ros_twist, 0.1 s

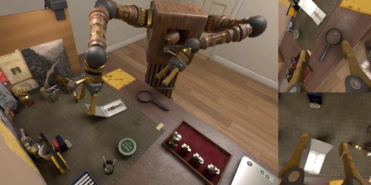R 628 -463 104, 22 -26 -94, -80 -60 -3, 84. L 464 -125 119, 38 -61 -69, -91 -13 -39, 90. Camera 1036 -308 593, -70 9 -71, 4 99 9

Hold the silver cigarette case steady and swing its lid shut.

right_twist: {linear: {x: 0.023, y: -0.056, z: -0.120}, angular: {x: 0.13, y: 0.05, z: 0.06}}
right_gripper: {position: 0.044}
left_twist: {linear: {x: 0.027, y: -0.079, z: -0.039}, angular: {x: -0.46, y: 0.18, z: 0.32}}
left_gripper: {position: 0.090}
